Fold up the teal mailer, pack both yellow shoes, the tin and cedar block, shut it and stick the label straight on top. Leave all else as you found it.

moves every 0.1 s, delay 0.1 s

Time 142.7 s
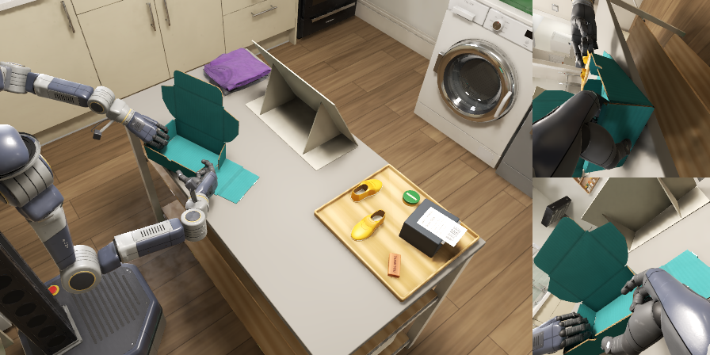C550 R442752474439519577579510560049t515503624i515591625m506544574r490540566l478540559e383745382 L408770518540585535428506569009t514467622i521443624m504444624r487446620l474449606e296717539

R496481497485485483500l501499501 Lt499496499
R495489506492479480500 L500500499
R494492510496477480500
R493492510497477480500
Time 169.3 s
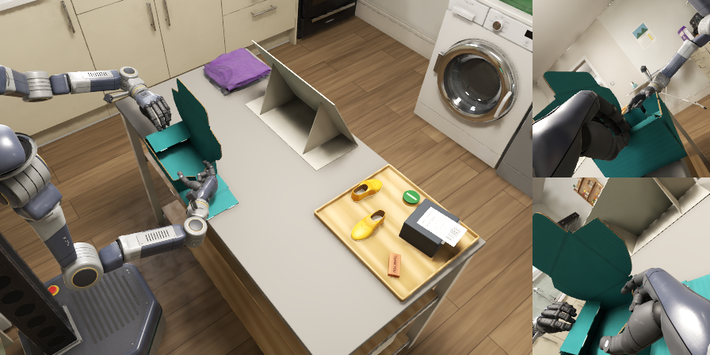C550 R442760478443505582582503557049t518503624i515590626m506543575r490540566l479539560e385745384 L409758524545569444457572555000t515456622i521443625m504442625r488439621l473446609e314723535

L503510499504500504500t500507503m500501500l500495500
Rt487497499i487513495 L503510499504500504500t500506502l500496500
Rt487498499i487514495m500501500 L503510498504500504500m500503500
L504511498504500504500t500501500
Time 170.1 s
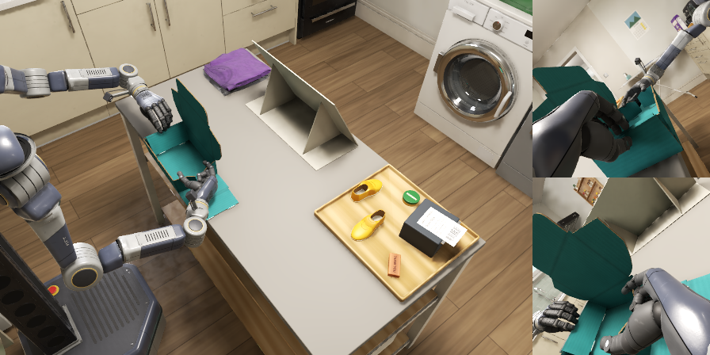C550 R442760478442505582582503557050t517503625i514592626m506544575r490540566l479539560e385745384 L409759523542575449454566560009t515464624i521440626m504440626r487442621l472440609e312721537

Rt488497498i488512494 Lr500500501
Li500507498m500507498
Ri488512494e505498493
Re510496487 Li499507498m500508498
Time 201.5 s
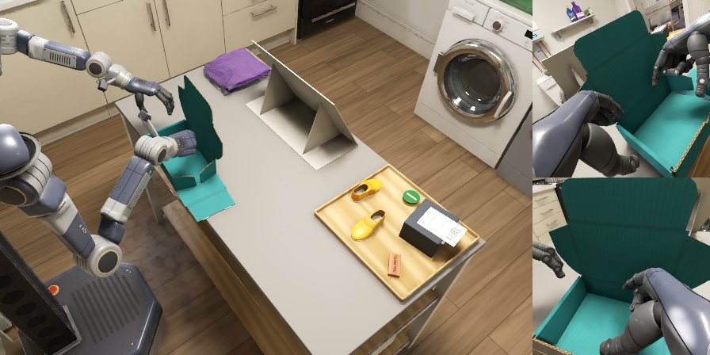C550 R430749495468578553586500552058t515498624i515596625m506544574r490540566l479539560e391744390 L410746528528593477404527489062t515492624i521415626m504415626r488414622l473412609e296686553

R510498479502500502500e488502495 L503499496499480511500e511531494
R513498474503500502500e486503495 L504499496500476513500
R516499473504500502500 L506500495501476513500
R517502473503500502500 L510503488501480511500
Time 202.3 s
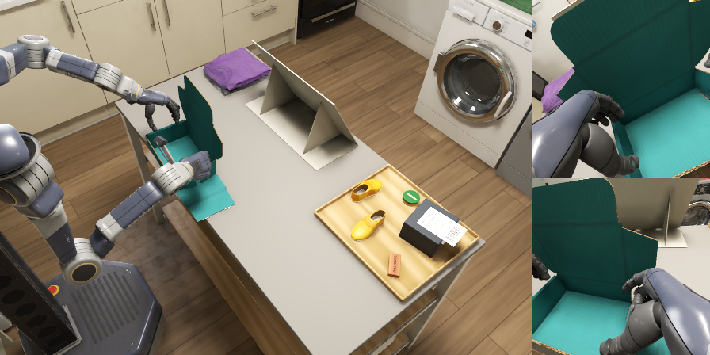C550 R443752474464572560586500551058t515498624i515596625m506544574r490540566l479539560e379746388 L418750516513598487415504448062t515492624i521415626m504415626r488414622l473412609e322702548

R508506486 L509507482
L502501495
hold
hold
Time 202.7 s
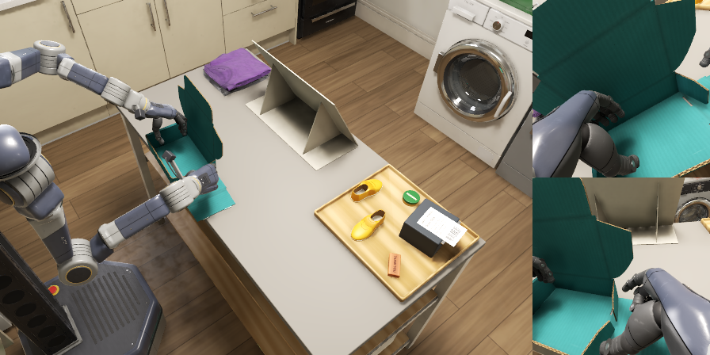C550 R447755469464571561586500551058t515498624i515596625m506544574r490540566l479539560e379746388 L422753509512599488415504448062t515492624i521415626m504415626r488414622l473412609e327703546

hold
hold
R499500499
R498499499
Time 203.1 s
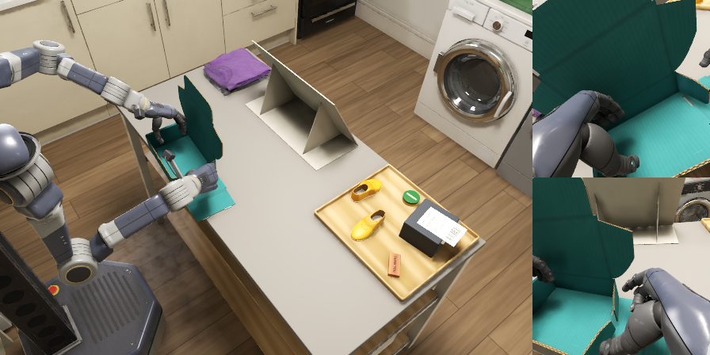C550 R446755469464571561586500551058t515498624i515596625m506544574r490540566l479539560e379746388 L422753509512599488415504448062t515492624i521415626m504415626r488414622l473412609e327703546

hold
hold
hold
R501512501 L502517497
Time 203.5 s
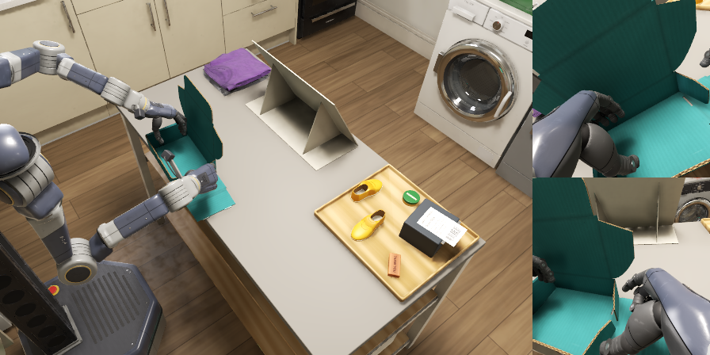C550 R446754469464571561586500551058t515498624i515596625m506544574r490540566l479539560e379746388 L422753509512599488414504448062t515492624i521415626m504415626r488414622l473412609e327703546

R503524502 L505535496500500499500
R503526503 L506540495e503518489
R502522503 L505535496e503514491
R499514504500500500500 L503525497
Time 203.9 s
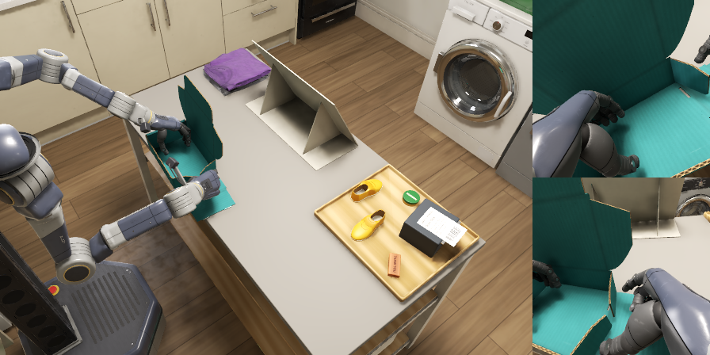C550 R448765471464571561586500551058t515498624i515596625m506544574r490540566l479539560e377746389 L425769508512598488414504448062t515492624i521415626m504415626r488414622l473412609e328710542

R497506504 L500516499
R497501504 L499512500
R496501505 L498512500500500500500
R492501512 L498513500
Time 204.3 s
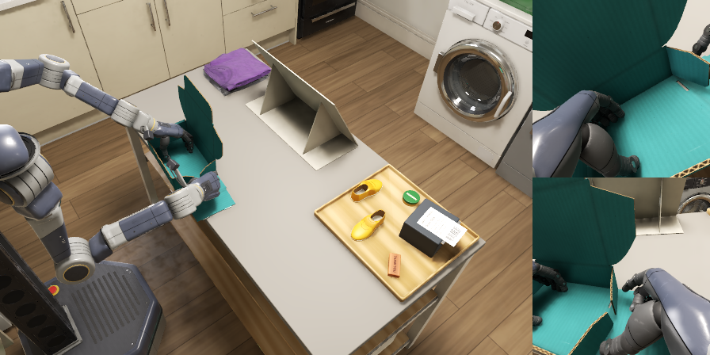C550 R446766472464571561586500552058t515498624i515596625m506544574r490540566l479539560e377746389 L425772507513598487414504449062t515492624i521415626m504415626r488414622l473412609e328713540

R489502520
R487501524
R486501525
R485500525 Lm500499500
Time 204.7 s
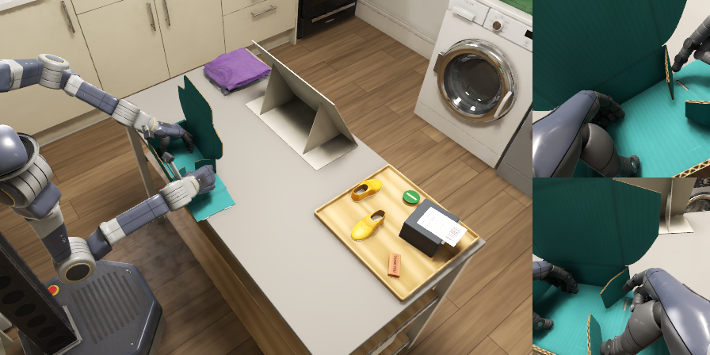C550 R441767482464571561586500551057t514498624i515596625m506544574r490540566l479539560e377747390 L425772507512598487414504449063t515493624i521415626m504415625r488414622l473412609e329712541

R487500521t501499500
R499499501
R511498480t501499500 Lt499499501m499499500
R517496470t501499500 Lm499499501
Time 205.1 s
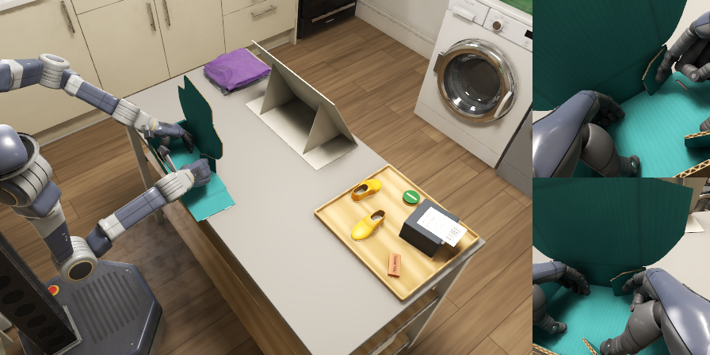C550 R440767483464571561586500551057t515498624i515596625m506544574r490540566l479539560e377747390 L425772507512598486414503449063t516492624i521415626m504415625r488414622l473412609e329712541

R517494469 Lt499498501
R517488469498500499500
R515483471497500499500e510498492
R509487482498499499500t499500500
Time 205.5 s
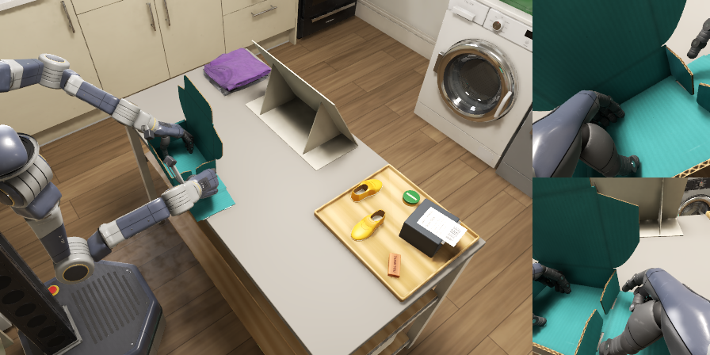C550 R447762469465572559586500551058t516497624i515596625m506544574r490540566l479539560e378746389 L425772507512598487414503449062t515492624i521415626m504415625r488414622l473412609e329712541

Lm500498501
R500500500 Lt499498501
hold
hold
hold
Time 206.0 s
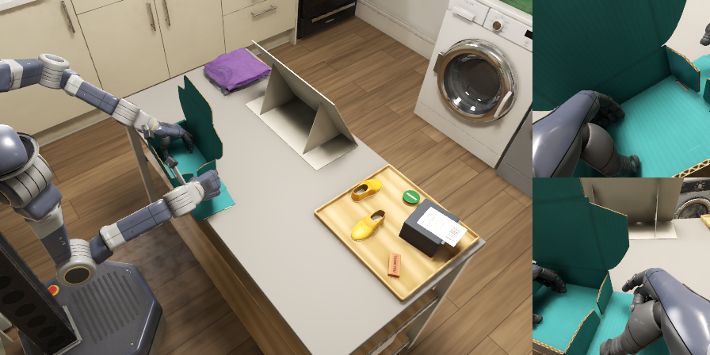C550 R448761468464573559585500552058t515497624i515596625m506544574r490540566l479539560e379746388 L425772507512598487414503449062t515492625i521415626m504415625r488414622l473412609e329712541

R501499500e503499495
Re506498489 Lt500498500i500501500m500501500
R501500500e507497485 Lt500494500i500503500m500502500
Re509496483 Lt500493500
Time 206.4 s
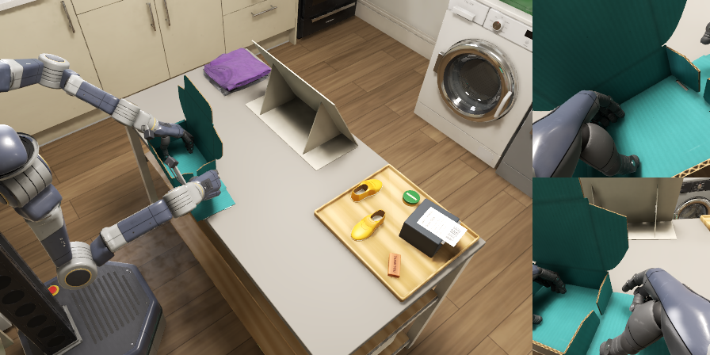C550 R448761468465573558585500552058t515497624i515596625m506544574r490540566l479539560e381745384 L425772507512598487414503449062t515492625i521416626m504415625r488414622l473412609e329712541

Re511495480 Lt500493500i500503500
Re513493477 Lt500495500i500501500m500501500
Re516490475 Lt500496500i500499500
Re518487473 Lt500497500
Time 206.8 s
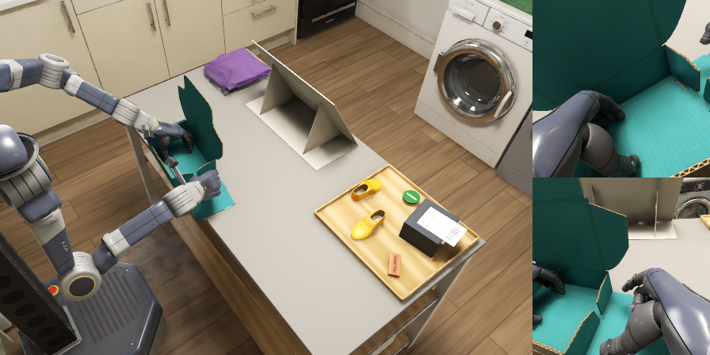C550 R448761468465573558585500552058t515497624i515596625m506544574r490540566l479539560e387742374 L425772507512598487414503449060t515492624i521418626m504415625r488414622l473412609e329712541

Re521485472 Li500498500m500501500
Re523482472 Lt500498500
Re524479474
Re524478477 Li500499500
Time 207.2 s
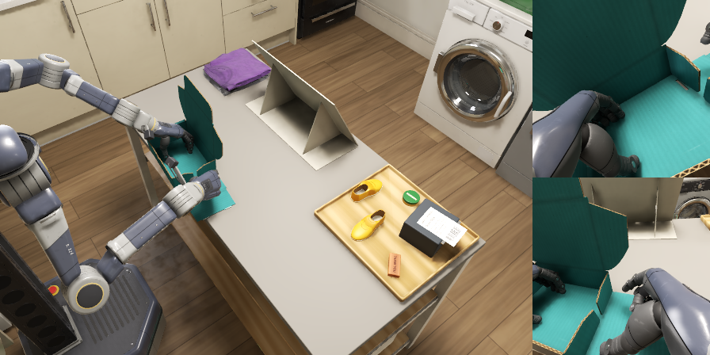C550 R448761467465573558585500552058t515497624i515596625m506544574r490540566l479539560e397734362 L425772507512598487414503449062t515492624i521416626m504415625r488414622l473412609e329712541

Re516485485 Lt500498501m500500501
hold
hold
hold
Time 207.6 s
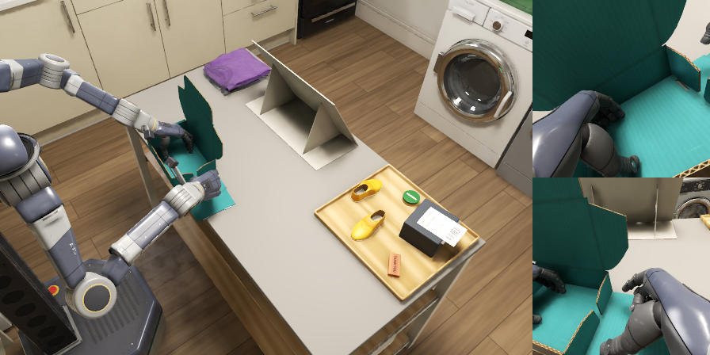C550 R448761468464573559585500552058t515497624i515596625m506544574r490540566l479539560e401730359 L425772507512598487414503449062t515492624i521416626m504415625r488414622l473412609e329712541

Lt500499500
R500500500499499499500t500504500i500495500
R503499497497489494500t501508498i500488492
R507497494495479489500t500511491i500488489
R510496493494474487500t500512486i501488483
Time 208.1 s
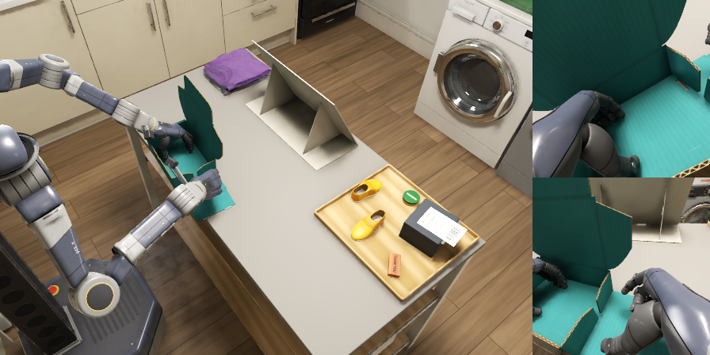C550 R450760466462578550576495565044t515505622i515584619m506544574r490540566l479539560e407726357 L425772507512598487414504449062t516493624i521416626m504415625r488414622l473412609e329712540

R509495494494473487500t501511484i500497492
R508495494494473487500t500505491i500497493
R507496494494473486500t500503497i500499500
R507496493494473486500t499504500i500495499m500500499r500500498l500500499e525481509
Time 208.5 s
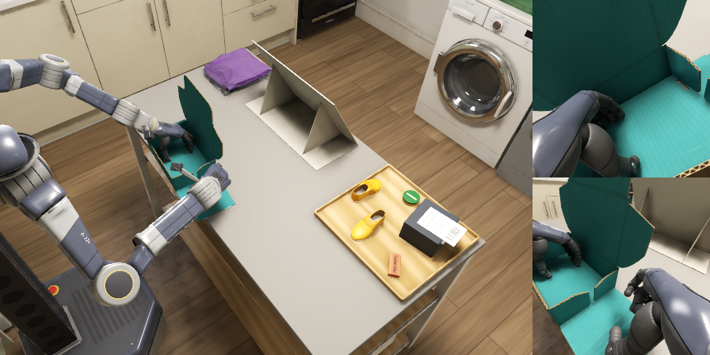C550 R453759462464589526542490590031t516515608i516579608m506544574r490540566l479539560e420718360 L425772508512598487414504449062t515493624i521416626m504416625r488414622l473412609e329712540

R507498492494473486500t500502500i500499500m500499500r499500500l500501500e523481509
R508510489496475484500t500504499i500497498m500500498r500500498l500500499e513490508
R508522486498476482500t501505498i501495498m500500497r500500497l501500497e503500505
R508529484499476481500t501498499i500502499m500500501r500500501l500500501e498505503
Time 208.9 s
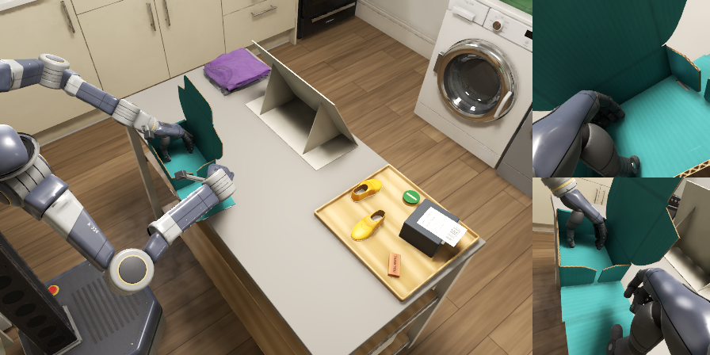C550 R457763457480597510503491600025t516519608i516575607m506544572r490540564l479539558e425713363 L425772508512598487414504449062t515493624i521416626m504416625r488414622l473412609e329712540

R508530484500478481500e497506502
R505526489500484487500t500496500r500500502l500500502
R502522495500492493500i500501500r500500501
R500517501
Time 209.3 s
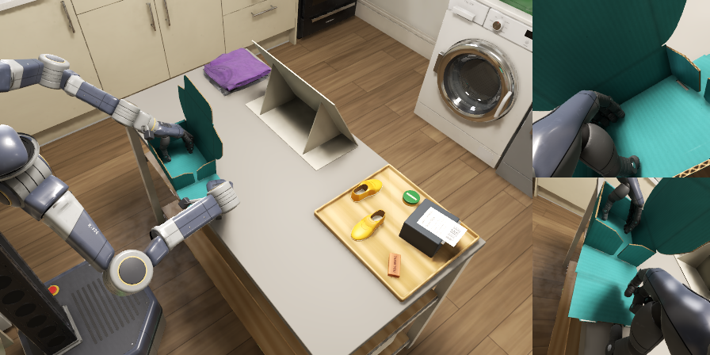C550 R461775452498600507477492597030t516516607i516578607m506543574r490540566l479539560e424716364 L425772507512598487414504449062t515493624i521416626m504415625r488414622l473412609e328712541

R498513503
R497507505
R496504506
R495504508
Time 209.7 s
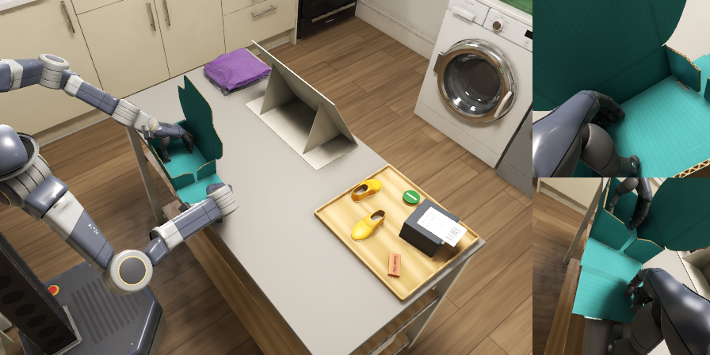C550 R460777453499600507477493597029t516516607i516578607m506543574r490540566l479539560e423718366 L425772507512598487414504449062t515492624i521416626m504415625r488414622l473412609e329712540

R495503508
R495502507501499501500
R496501506502499502500t501500500
R496499505504500503500
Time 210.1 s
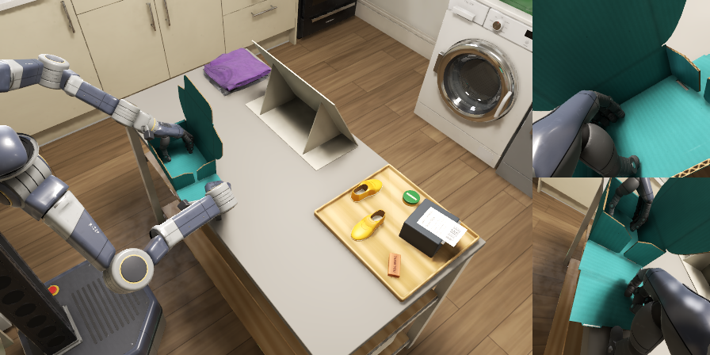C550 R459777455498600507476492597031t515515607i516578607m506543574r490540566l479539560e424718367 L425772507512598487414504449062t515492624i521416626m504415625r488414622l473412609e329712540

R497497504506500503500
R497495503506500504500
R498493503507500505500t502503499
R498491503509500506500
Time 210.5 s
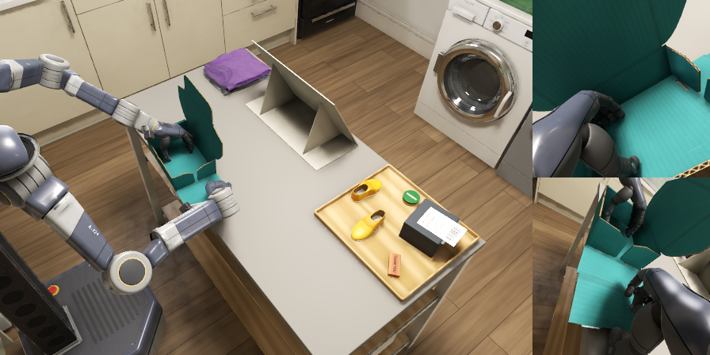C550 R459775455493598516477483596032t515514608i516578607m506543574r490540566l479539560e422720366 L425772507512598487414504449063t515493624i521416626m504416625r488414622l473412609e329712540

R497491503511501507500t502504498e494506500
R496490503512501508500
R496488505512500508500
R494487507511500507500t502504498
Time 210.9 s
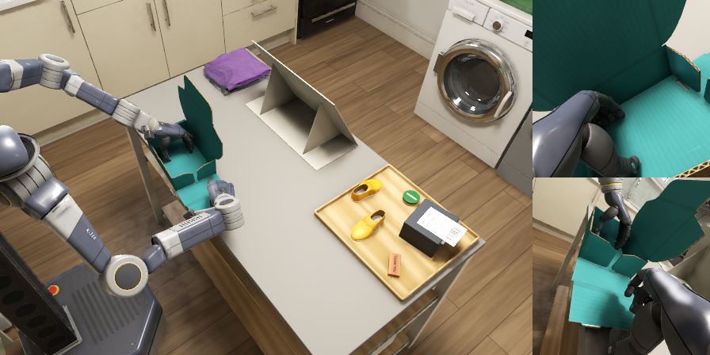C550 R459771455483593532480465592031t516515607i516578607m506543574r490540566l479539560e419722366 L425772507512598487414504449063t515493624i521416626m504416625r488414622l473412609e328712541

R493487510509500506500
R490488514506500504500t502504498
R487491519
R485493524500500501500
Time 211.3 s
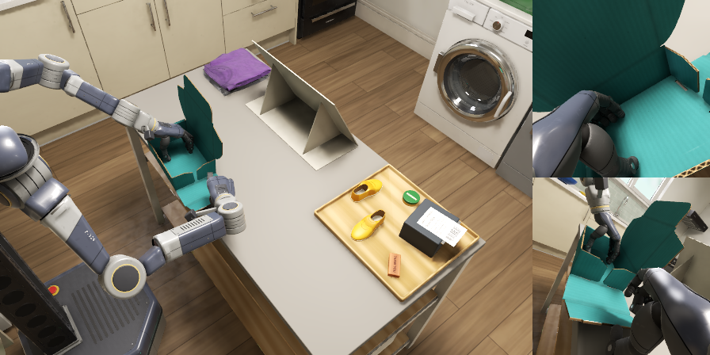C550 R457765458479590539482457588028t516518606i516578607m506543574r490540566l479539560e418724367 L425772508512599488414504449063t512493623i521416626m504415625r488414622l473412609e328712541

R483495527498500500500e504499503
R482495527497499499500t501499500
R484495525496499498500t501496501
R486493522497500498500t500495501
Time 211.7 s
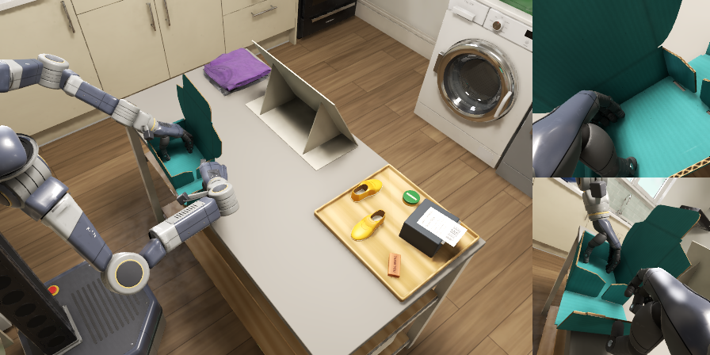C550 R451761468480592534480462590027t517519606i516578607m506543574r490540566l479539560e421722369 L425772508512599487414504449063t512493623i521416626m504415625r488414622l473412609e328712541

R488487519498501498500t500496501
R488487519
R488488519499500499500t500498500
R488490520498500499500t500499500e510492507
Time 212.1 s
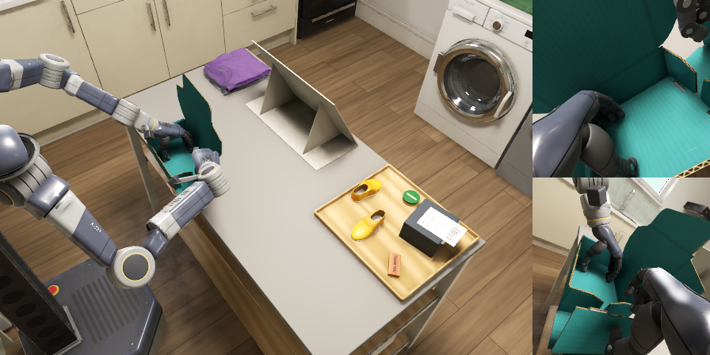C550 R446756476483593532480465591030t517515607i516578607m506543574r490540566l479539560e424720371 L425772508512599487414504449063t512493623i521416626m504416625r488414622l473412609e329712541

R488493520498500499500e511491508
R492497513t500500499
Rt499500499
hold
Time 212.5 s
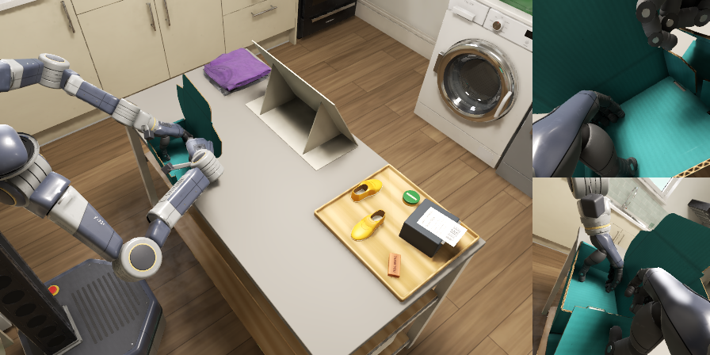C550 R443754481484594530479467592030t516515607i516578607m506543574r490540566l479539560e427718373 L425772508512599487414504449063t512493623i521416626m504416625r488414622l473412609e329712541

Rt499500499
R501498499
R507485490
R512470481
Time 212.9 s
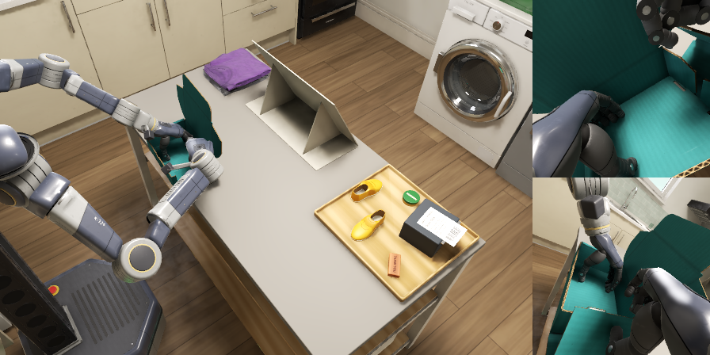C550 R444751479484594530479467592030t515516607i516578607m506543574r490540566l479539560e427717372 L425772508512599487414504449063t512493623i521416626m504416625r488414622l473412609e329712541

R510464481
R507468484501500500500t501500500e503487487
R510483474504501499500e491498481
R516499461507501498500e478511476
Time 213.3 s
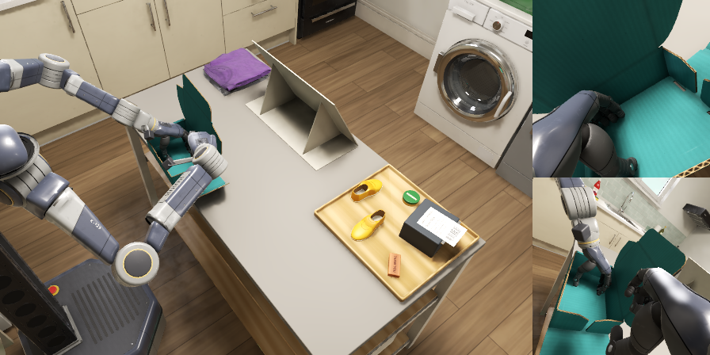C550 R449738470485593533480464591030t516516607i516578607m506543574r490540566l479539560e427713365 L425772508512599487414504449063t512493623i521416626m504416625r488414622l473412609e329712541

R518507455509501499500e472516478
R518508454508500499500e474513482
R517508454508500499500e477510486
R516507458507501499500e481508489
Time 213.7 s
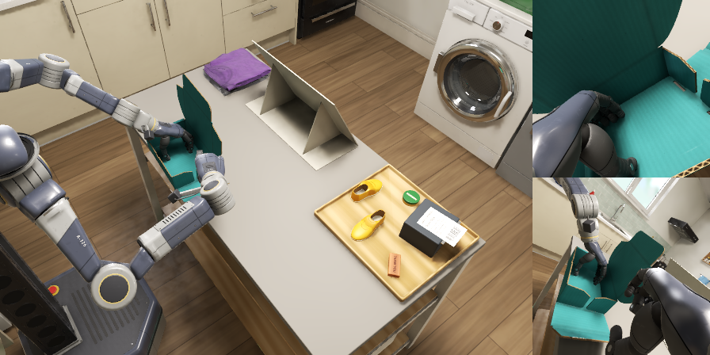C550 R457741450487588545480453586030t516516607i516578607m506543574r490540566l479539560e415719356 L425772508512599487414504449063t511493623i521416626m504416625r488414622l473412609e329712541

R510505474504500499500
hold
hold
R500500501
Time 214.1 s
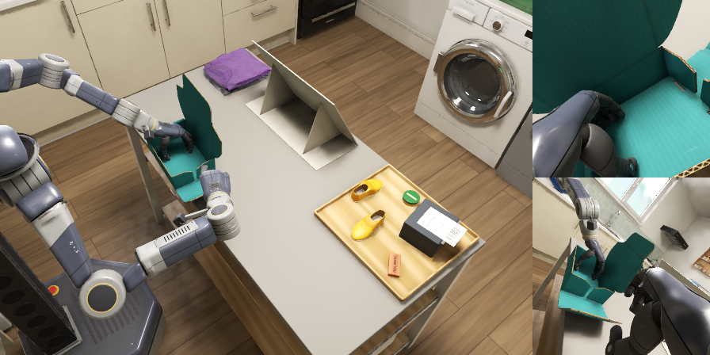C550 R459742444488586549479450584030t516516607i516578607m506543574r490540566l479539560e412720355 L425772508512599487414504449063t511493623i521416626m504416625r488414622l473412609e329712541

hold
Rt500499504i500503506m500500504r500500501
R500500501t503492512i500512514m499503520r500498511l501499504
Rt499482516i502523516m498523542r498512540l501501526
Rt499477512i504524509m498555545r497546554l497524546
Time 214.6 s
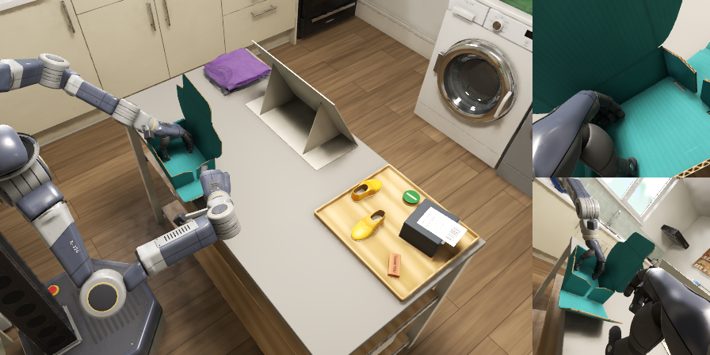C550 R459742444488587548479450584039t518511615i516586618m505543587r490538573l479538562e413720355 L425772508512599487414504449063t511493623i521416626m504416625r488414622l473412609e329712541

Rt499480505i505514503m499553530r497564542l491558540
Rt500489500m500537509r499555516l492559519
Rt499495499i502500500m500518500r501524501l497540498
Rr500510498l500516494
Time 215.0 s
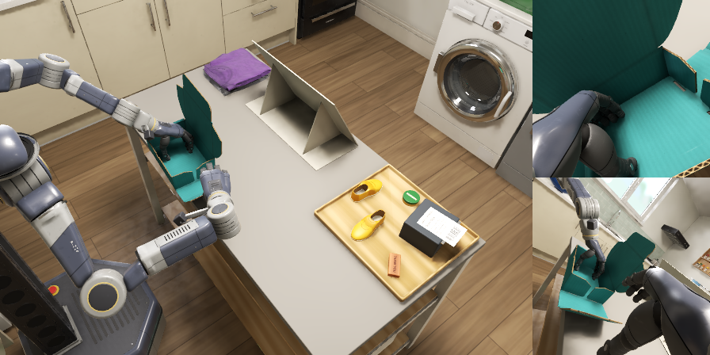C550 R459742444488587548479450584096t516489623i521606624m504599626r487601623l472593608e413720355 L425772508512599487414504449063t511493623i521416626m504416625r488414622l473412609e329712541

R500501500t499504501i500497501m500495500r500499499l501491503
R502506499t499511501i500491500m500489499r500492499l500490504
R503512497500499500500t500512501i500491500m500489500r500490499l500489504
R503515496500498500500t500513500i500491499m500488500r500490499l500490500
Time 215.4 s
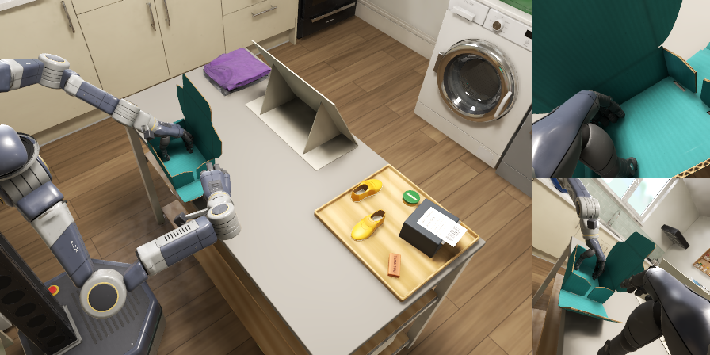C550 R460744443488587548479450584086t515495624i521597626m504596625r488598622l473588610e412721355 L425772508512599487414504449063t511493623i521416626m504416625r488414622l473412609e329712541

R503515497500497500500t500511500i500491499m500488500r500489500
R504514497t500512500i500489500m500488500r500488500
R504514497500498500500t500512500i500487500m500490500r500488500
R503514497500498500500t500509500i500494500m500495500r500495500
